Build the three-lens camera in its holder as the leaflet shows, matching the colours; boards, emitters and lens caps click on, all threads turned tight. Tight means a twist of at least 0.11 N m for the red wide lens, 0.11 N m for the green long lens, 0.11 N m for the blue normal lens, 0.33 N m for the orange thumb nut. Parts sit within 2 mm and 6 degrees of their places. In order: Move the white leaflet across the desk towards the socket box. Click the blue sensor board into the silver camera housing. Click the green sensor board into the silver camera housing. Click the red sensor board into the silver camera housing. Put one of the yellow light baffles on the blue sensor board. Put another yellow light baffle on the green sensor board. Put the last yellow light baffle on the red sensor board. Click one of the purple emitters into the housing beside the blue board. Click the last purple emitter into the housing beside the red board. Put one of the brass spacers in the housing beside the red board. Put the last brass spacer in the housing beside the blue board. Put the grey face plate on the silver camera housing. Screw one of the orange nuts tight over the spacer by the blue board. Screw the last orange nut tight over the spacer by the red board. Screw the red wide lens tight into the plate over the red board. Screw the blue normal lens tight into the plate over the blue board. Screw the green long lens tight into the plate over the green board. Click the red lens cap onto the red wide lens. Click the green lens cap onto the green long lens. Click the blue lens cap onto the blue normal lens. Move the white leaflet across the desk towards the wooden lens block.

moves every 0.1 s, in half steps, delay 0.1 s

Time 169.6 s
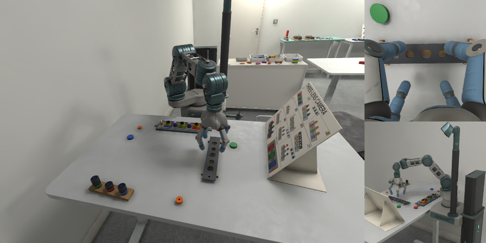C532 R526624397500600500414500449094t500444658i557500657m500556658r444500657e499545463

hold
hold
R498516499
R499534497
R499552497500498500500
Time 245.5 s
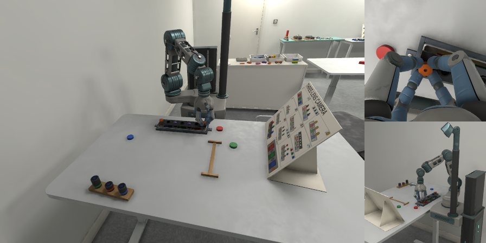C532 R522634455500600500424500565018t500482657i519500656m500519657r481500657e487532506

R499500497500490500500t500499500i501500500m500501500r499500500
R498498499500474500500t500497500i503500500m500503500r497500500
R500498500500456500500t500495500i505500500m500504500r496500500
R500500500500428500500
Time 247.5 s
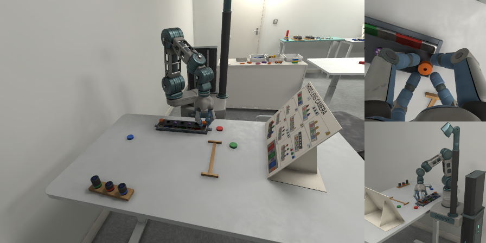C532 R521633455500600500582500443033t500474657i526500658m500526657r474500657e484529503

R500500500499392502500
R499500502500392500500
R500500500500392500500
R500500500500392500500
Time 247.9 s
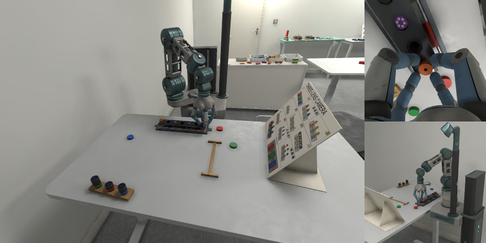C532 R521633455500600500598500519033t500474657i526500658m500526657r474500657e484529502

R500500500500392500500
R500500500500392500500
R500500500499392502500
R500500500499392502500
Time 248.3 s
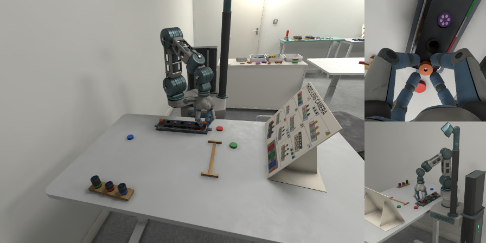C532 R521633455500600500555500584033t500474657i526500658m500526657r474500657e483529502

R500500500500392500500
R500500500500392500500
R500500500500398500500
R500500500500436500500
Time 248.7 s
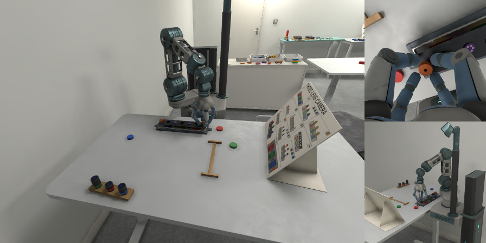C532 R521633455500600500478500598033t500474657i526500658m500526657r474500657e483529501

hold
hold
R500498500500500500500
hold
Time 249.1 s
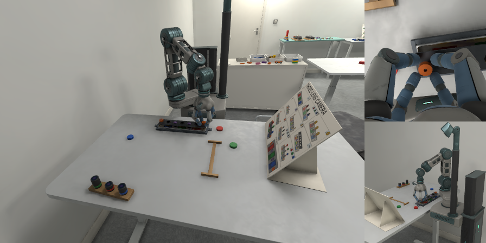C532 R521633455500600500460500592033t500474657i526500658m500526657r474500657e483529501

hold
R500502500500504500500t500504500i495500500m500495500r504500500
R500502500500510500500
R500502500500526500500t500504500i495500500m500495500r504500500
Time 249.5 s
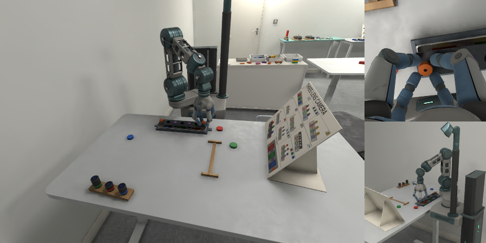C532 R521633455500600500462500592029t500476657i524500658m500524657r476500657e483529501

R500502500500544500500t500504500i495500500m500495500r504500500
R500502500498570499500t500504501m500500499r504500501
R500500500498594499500t500500499i497500498m500496498r502500499
R500500500500606500500t500503497i492500495m500491495r507500496
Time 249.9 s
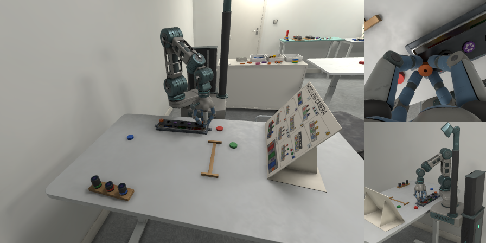C532 R521634455500600499511501599022t500480658i520500658m500521657r479500658e483529502

R500500500500608500500t500507496i486500493m500485493r513500493
R501500498500608500500t500508496i486500493r514500493e507502505
R501498498500608500500
R501498498500610500500m500486494r512500494
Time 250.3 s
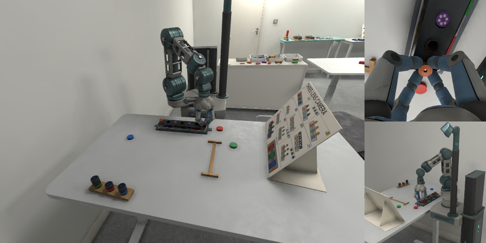C532 R521634455500600500573501569019t500481656i519500657m500519656r481500657e483529502

R502498496501610498500
R501498498499608497500
R501498498498608499500
R501498498500608500500
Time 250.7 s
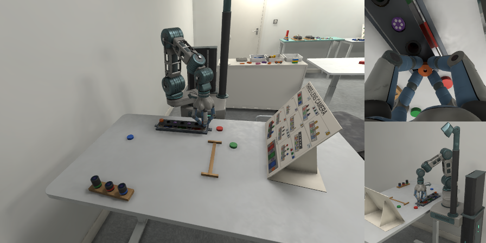C532 R521634455500600500600500495019t500481656i519500657m500519657r481500656e484529502

R501498498500608500500
R499498497500608500500
R499498497500608500500
R499498497500610500500e503504508
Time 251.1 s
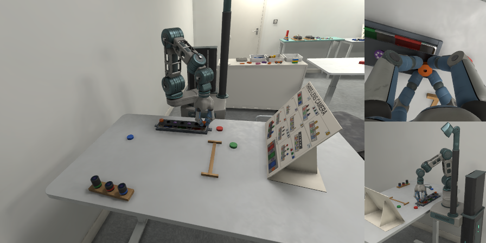C532 R521634455499600500558501419019t500481656i519500657m500519657r481500656e484529502

R499498497500610500500
R500498500498608499500
R501498498498608499500
R498498499501608498500
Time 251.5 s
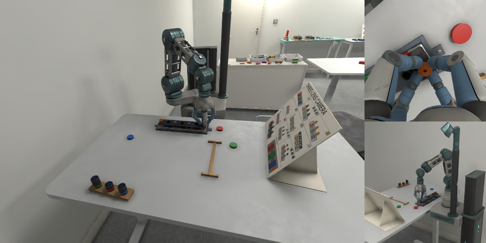C532 R521634455499600500482500402019t500481656i519500657m500519657r481500656e485530503

R498498499501608498500
R500498500500608500500
R500498500500610500500
R500498500500608500500e505504509
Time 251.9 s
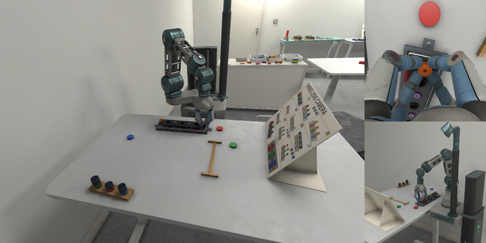C532 R521634455500600501423500437019t500481656i519500657m500519657r481500656e485530504

R500498500500608500500
R500498500498608499500
R501498498498608499500
R500498500500608500500
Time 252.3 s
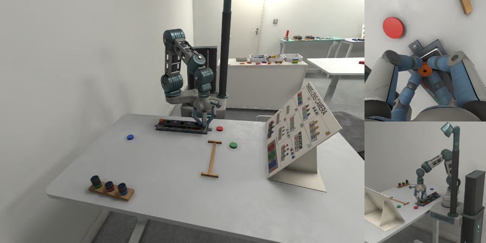C532 R521634455500600500401500512019t500481656i519500657m500519657r480500657e486531505

R500498500500602500500
R500498500500564500500t500506498r513500493
hold
hold
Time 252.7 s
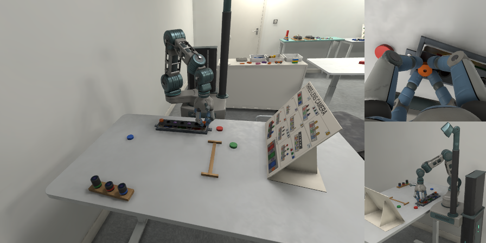C532 R521634455500600500424500565019t500481656i519500657m500519657r481500656e487531506

R500498500500500500500
hold
Rt500505498i490500496m500490495r510500495
R500498500500496500500t500502499i497500498m500497498r503500498
R500496500500490500500t500499500i501500500m500501500r499500500
R500496500500476500500t500497500i503500500m500503500r497500500
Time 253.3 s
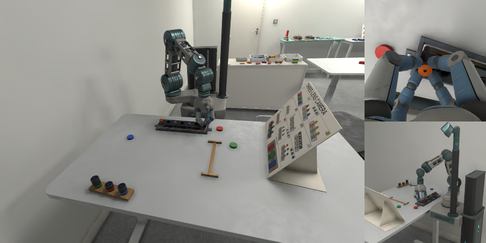C532 R521634455500600500422500562021t500480656i520500657m500520657r479500657e487531506

R500496500500458500500t500495500i505500500m500505500r495500500
R500498500500428500500t500494500i507500500m500507500r494500500e499500502
R500500500500404500500t500495501m500505500
R500500500500394500500r498500501
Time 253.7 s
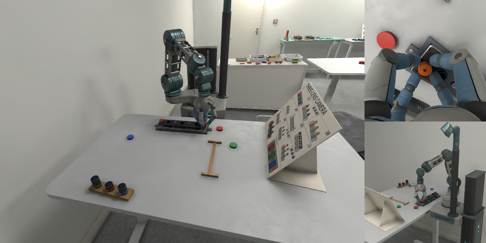C532 R521633455500600500402500518034t500474657i526500657m500527657r474500657e486531506

R500500500500392500500r499500501
R500502500500392500500
R500500500500392500500
R500500500502392501500
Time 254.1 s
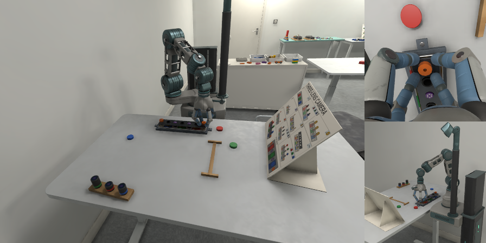C532 R521634455500600500413500450035t500473657i527500657m500527657r473500658e485530505

R500500500502392501500
R500500500500392500500
R500500500500392500500
R500500500499392502500
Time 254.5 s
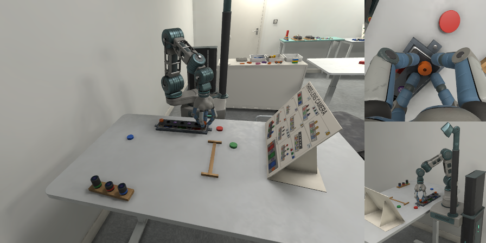C532 R521634455500600500476500403035t500473657i528500657m500527657r472500658e485530503

R500500500499392502500
R500500500500392500500
R500500500500392500500
R500500500500392500500
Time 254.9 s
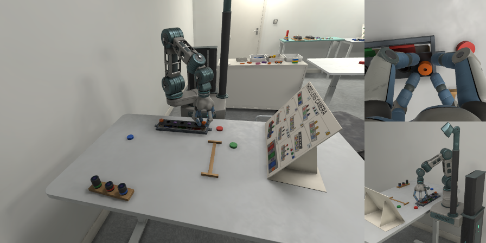C532 R521634455500600500553500415035t500473657i528500657m500527657r472500658e484529503

R500500500500392500500
R500500500499392502500
R501498498499392502500
R500500500499392502500
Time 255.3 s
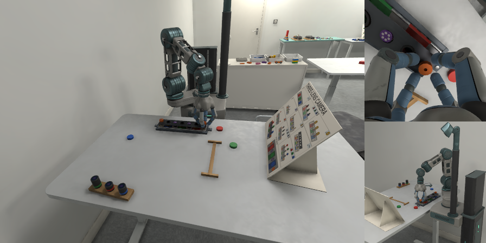C532 R521634455500600499598500480035t500473657i528500657m500527657r472500658e484529502

R500500500500392500500
R500500500500392500500
R500500500499392502500
R500500500499392502500
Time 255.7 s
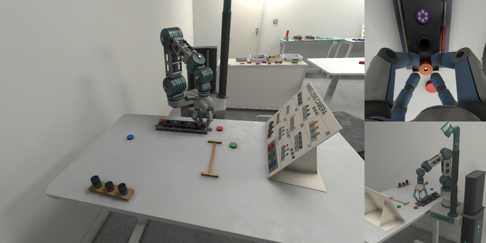C532 R521634455500600500583500556035t500473657i528500657m500527657r472500658e483529502

R500500500500392500500
R500500500500392500500
R500500500500390500500
R500500500500392500500
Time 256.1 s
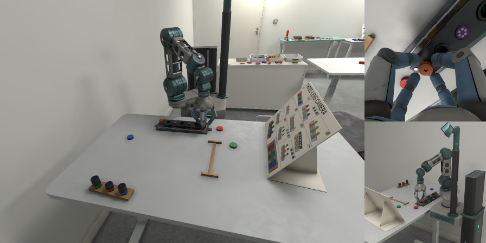C532 R521634455500600500517500599035t500473657i528500657m500527657r472500658e483529502

R500500500500400500500
R500498500500436500500
hold
R500500500
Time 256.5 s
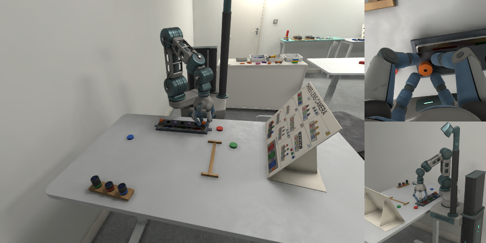C532 R521633455501600500459500591035t500473657i528500657m500527657r472500658e483529501

hold
Rt500504500i495500500m500495500r506500499
R500500500500504500500i490500500m500491500r506500499
R500502500500510500500t500505500i496500500m500496500r505500500
R500502500500524500500t500505500i496500500m500495500r504500500
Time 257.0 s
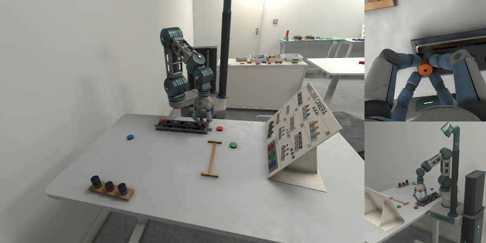C532 R521634455500600500461500592027t500476657i522500657m500522657r477500657e483529501

R500500500500542500500t500505500i501500500m500501500r504500500
R500500500500570500500t500500499i497500499m500497499r502500499
R500502500499596502500t500502498i493500497m500492496r506500497
R500502500499606502500t500506496i487500494m500487494r511500494
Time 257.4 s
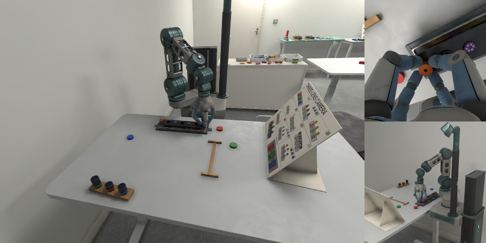C532 R521634455500600500501500600023t500480657i521500657m500521657r480500657e483529501

R500500500500608500500t500508496i486500493m500485493r513500493e504502506
R500500500500610500500m500486494
R500498500498610499500
R502500496500608500500
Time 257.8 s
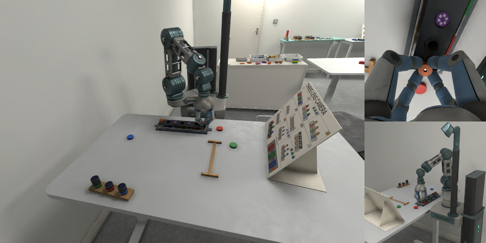C532 R521634455500600500573500569019t500481656i519500656m500519657r481500656e484529502

R501500498500608500500
R501498498498608499500
R501498498498608499500
R501500498501610498500
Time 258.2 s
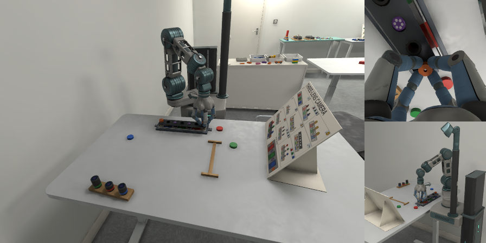C532 R521634455499600499600501496019t500481656i519500656m500519657r481500656e484529502

R501500498501610498500
R501498498500608500500
R501498498500608500500e506504507
R501500498500608500500
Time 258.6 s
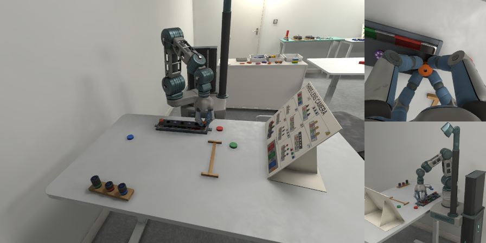C532 R521634455499600500566500425019t500481656i519500656m500519657r481500656e484529502

R501498498498610499500
R501500498500610500500
R501498498500608500500
R501498498501608498500
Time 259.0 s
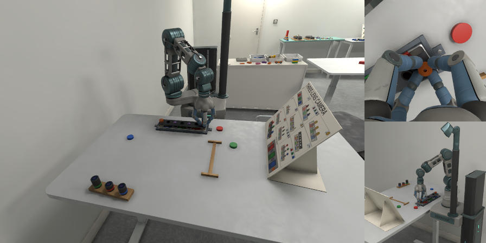C532 R521634455499600500491500400019t500481656i519500656m500519657r481500656e485530503

R501500498499608497500
R501500498498608499500
R501498498500608500500
R501498498500610500500e505506509
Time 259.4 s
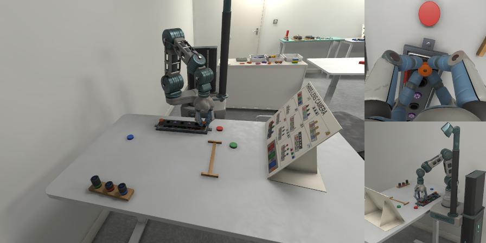C532 R521634455500600500422500437019t500481656i519500656m500519657r481500656e485530504

R501500498500610500500
R500500500500608500500
R501500498501608498500
R500500500498608499500
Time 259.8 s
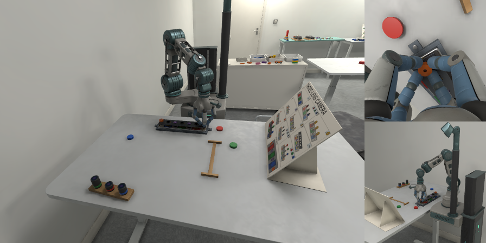C532 R521634455500600501401500512019t500481656i519500656m500519657r480500656e486531505

R500500500498602499500
R501500498500564500500
R501500498500524500500
Rt500504498i489499495m500489494r510499496
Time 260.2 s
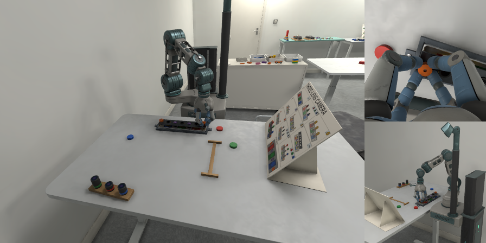C532 R521634455500600500424500565019t500481656i519500656m500519657r481500656e487531505

Rt500505498i488499494m500487493r511499495
Ri490499495m500490495r509499496
R501498498500494500500t500502500i497500499m500496499r503500499
R501498498500488500500t500499500i501500500m500501500r499500500
R500496500501474498500t500497500i503500500m500503500r497500500
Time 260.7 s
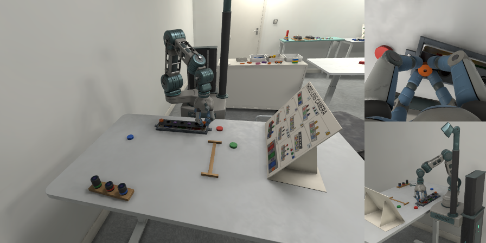C532 R521634455500600500424500565020t500481656i519500656m500520657r480500656e487531505

R500498500499456497500t500495500i505500500m500504500r495500500
R500498500500430500500t500496500
R500500500499406502500i504500500m500504500e501500498
R500500500500394500500t500497500i503500500m500504500r497500500
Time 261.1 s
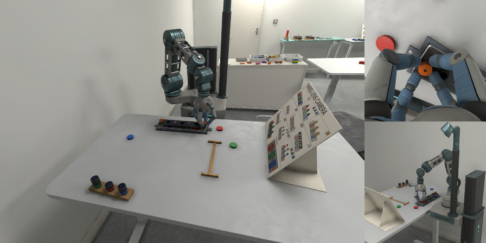C532 R521634455500600500407500537028t500476656i524500657m500524657r476500657e486531505

R499500502500390500500t500497501i503500500
R500500500500390500500t500497501m500502500
R501500498500392500500i502500501r498500501
R500500500500392500500m500501500
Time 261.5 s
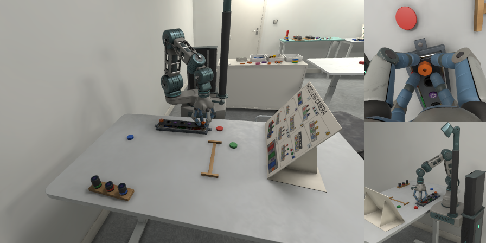C532 R521634455500600500409500459035t500473657i527500657m500527657r473500657e485530504

R500500500500392500500
R500500500499392502500
R500500500499392502500
R500500500502392501500
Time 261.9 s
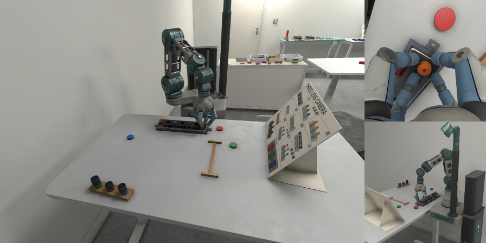C532 R521634455500600500466500406037t500472657i528500658m500528657r472500658e485530503

R500500500502392501500
R500500500500390500500
R500500500499392502500
R500500500499392502500
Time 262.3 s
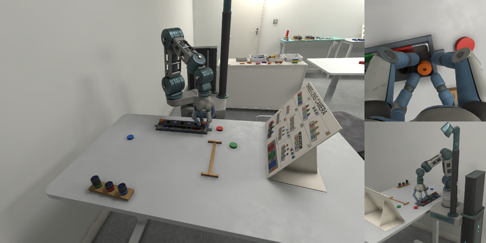C532 R521634455500600500553500415037t500472657i528500658m500528657r472500658e484529502

R500500500500392500500
R499500502500392500500
R500500500500392500500
R500500500499390502500
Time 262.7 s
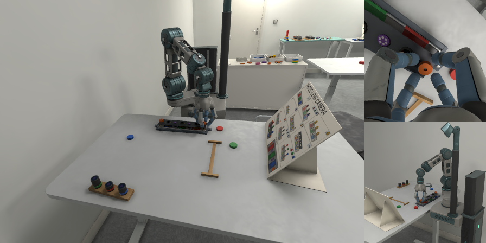C532 R521634455500600500598500479037t500472657i528500658m500528657r472500658e484529502

R500500500499392502500
R500500500500392500500
R500500500500392500500
R500500500500392500500
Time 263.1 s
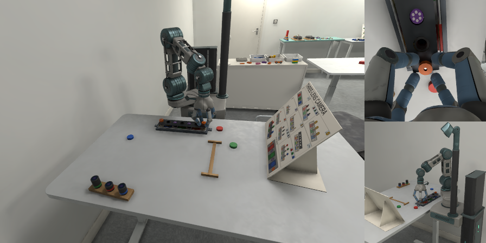C532 R521634455500600500588500548037t500472657i528500658m500528657r472500658e483529502

R500500500500392500500
R500500500500392500500
R500500500499390502500
R500500500499390502500
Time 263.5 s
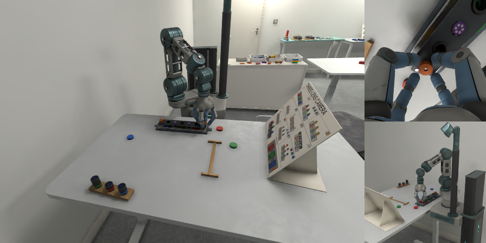C532 R521634455501600500526500596037t500472657i528500658m500528657r472500658e483529501

R500500500500400500500
R500500500500438500500
R498500499498476499500
hold
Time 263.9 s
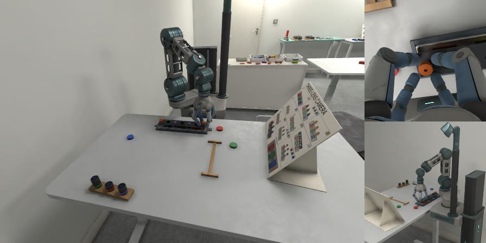C532 R521634455500600500459500591037t500472657i528500658m500528657r472500658e483529501

hold
R500500500502506501500t500505500i495500500m500495500r506500500
R500500500502512501500t500510500m500490500r510500500
R500502500500526500500t500506500i495500500m500493500r505500500
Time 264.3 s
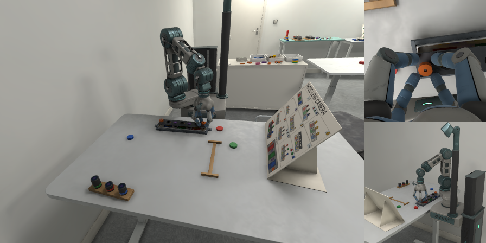C532 R521634455500600500460500591035t500473657i527500658m500527657r473500658e483529501

R500502500498542499500t500504500i495500500m500495500r506500500
R500500500500570500500t500500501i495500500m500501500
R500502500500596500500t500502499i497500498m500496498r505500498
R501502498500606500500t500506497i492500496m500490496r510500495
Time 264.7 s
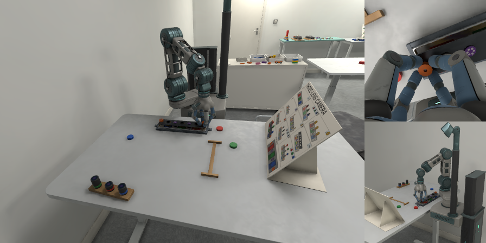C532 R521634455500600500491500600023t500480658i521500658m500521658r479500658e483529501

R500502500500608500500t500509495i487500493m500484493r515500492
R500500500500608500500i487500493e507502505
R500500500500610500500
R500500500498610499500
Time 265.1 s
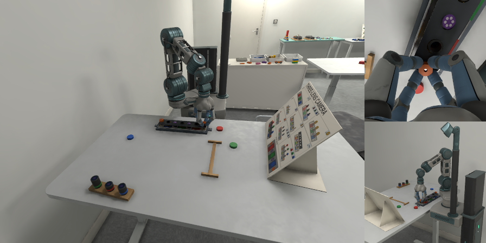C532 R521634455500600500564500576019t500481656i520500657m500519657r481500657e484529502

R502500496500608500500i488500494
R501500498500608500500
R501500498500608500500
R501500498500608500500
